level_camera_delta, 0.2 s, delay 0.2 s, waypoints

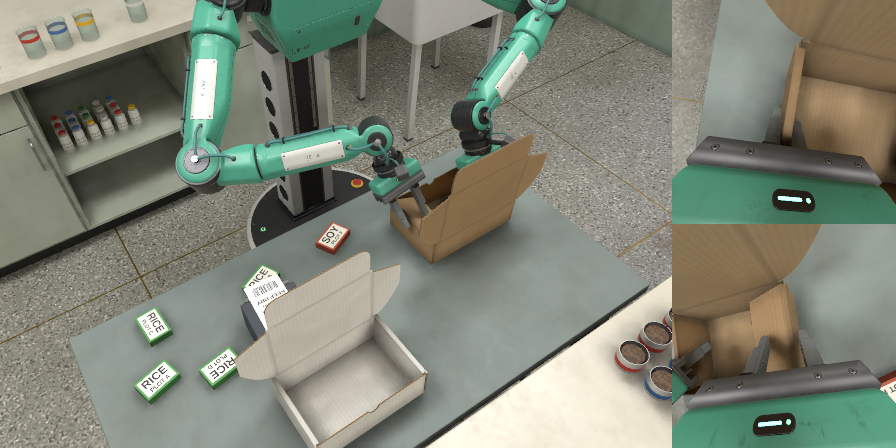R 131 968 894, 41 85 -33, -82 19 -54, 43. L 324 1027 1003, 25 88 -40, -84 0 -54, 9. Base. Camera 1048, -3 74 67, 100 5 0

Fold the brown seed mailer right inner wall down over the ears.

R505535490492500512500 L500507499497500498491 B500500500
